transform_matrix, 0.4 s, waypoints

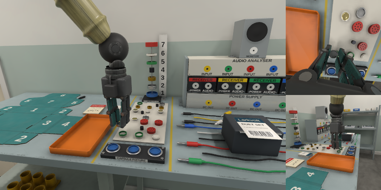R 520 -519 63, 0 -1 -100, -60 -80 1, 24. Base. Camera 5 -450 316, 91 -27 -31, -29 -96 -3
matrix: 0.801 -0.598 -0.002 0.520 -0.598 -0.801 -0.007 -0.519 0.003 0.007 -1.000 0.063; gripper: 0.024
base: 0.000 0.000 0.000

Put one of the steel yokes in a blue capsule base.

matrix: 0.891 -0.455 -0.006 0.482 -0.455 -0.891 -0.008 -0.496 -0.001 0.010 -1.000 0.056; gripper: 0.022
